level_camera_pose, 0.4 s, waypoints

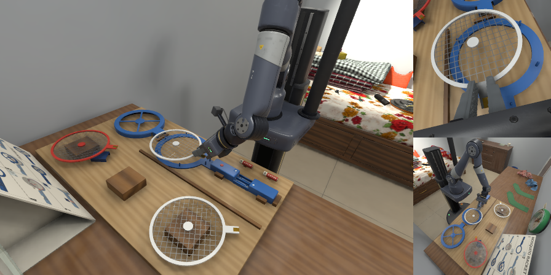R 2 453 570, -59 71 39, 56 1 83, 17. Camera 528, 4 57 82, 100 -6 0
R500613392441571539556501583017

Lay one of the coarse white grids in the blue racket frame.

R505616397444571542561500580000
